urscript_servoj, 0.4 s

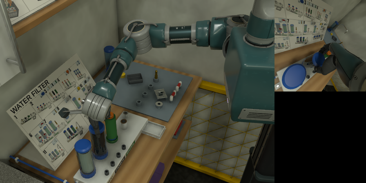R joints 82 9 -101 85 66 -110 151, 529 -1 186, 0 0 -100, 26 -97 0, 50, tips 14 14 124, 23 80 125, 5 79 126, -10 43 55, -22 42 51. Torso joints 852. Base. Camera 283 708 962, 10 -76 -64, -99 -12 -2
servoj([1.4386, 0.1647, -1.7617, 1.4822, 1.1488, -1.9219, 2.6274])
rq_move(121)
set_thumb([0.014, 0.014, 0.124])
set_index([0.023, 0.080, 0.125])
set_middle([0.005, 0.079, 0.126])
set_ring([-0.010, 0.043, 0.055])
set_little([-0.022, 0.042, 0.051])
set_torso([0.852])
set_base([0.000, 0.000, 0.0000])

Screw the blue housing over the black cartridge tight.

servoj([1.4455, 0.1740, -1.7627, 1.4989, 1.1376, -1.9044, 2.5911])
rq_move(111)
set_thumb([0.014, 0.011, 0.124])
set_index([0.023, 0.082, 0.125])
set_middle([0.005, 0.081, 0.126])
set_little([-0.021, 0.042, 0.051])
set_base([0.000, 0.000, -0.0003])
